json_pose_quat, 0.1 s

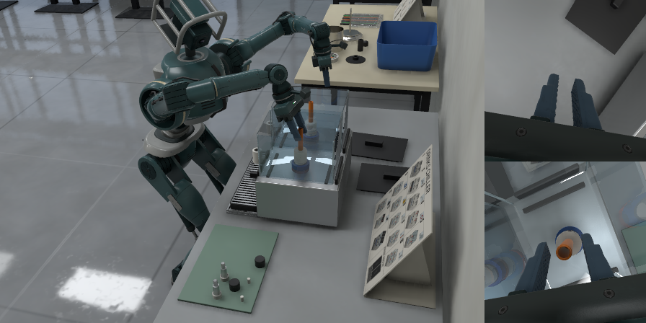R 550 -154 296, 38 2 -92, 8 -100 1, 40. L 432 328 244, 13 4 -99, 49 -87 3, 18. Base. Camera 1195 -1468 1158, -46 70 -55, 85 51 -7
{"right": {"position": [0.550, -0.154, 0.296], "rotation": [0.005, -0.980, -0.038, -0.195], "gripper": 0.040}, "left": {"position": [0.432, 0.328, 0.244], "rotation": [0.001, -0.964, -0.256, -0.070], "gripper": 0.018}, "base": [0.000, 0.000, 0.000]}

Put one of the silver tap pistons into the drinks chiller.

{"right": {"position": [0.550, -0.154, 0.324]}, "left": {"position": [0.432, 0.328, 0.243]}}
